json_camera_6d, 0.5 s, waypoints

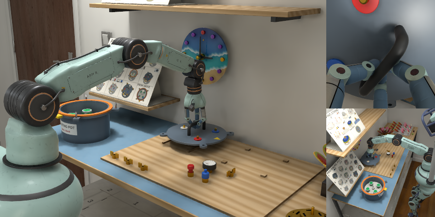R 140 71 1700, 8 93 37, -73 -20 65, 0, tips 0 -8 145, 5 1 145, -4 2 146. Base. Camera 658, 0 -96 -29
{"arm": {"position": [0.140, 0.071, 1.700], "rotation": [-0.678, 0.322, -0.661, -0.731, -0.199, 0.652], "gripper": 0.000, "thumb": [0.000, -0.008, 0.145], "index": [0.005, 0.001, 0.145], "middle": [-0.004, 0.002, 0.146]}, "base": [0.000, 0.000, 0.000]}

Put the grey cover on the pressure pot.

{"arm": {"position": [0.140, 0.060, 1.695], "rotation": [-0.678, 0.322, -0.661, -0.731, -0.198, 0.653], "gripper": 0.055, "thumb": [0.000, 0.025, 0.117], "index": [-0.034, -0.020, 0.099], "middle": [0.036, -0.020, 0.097]}, "base": [0.000, 0.000, 0.000]}
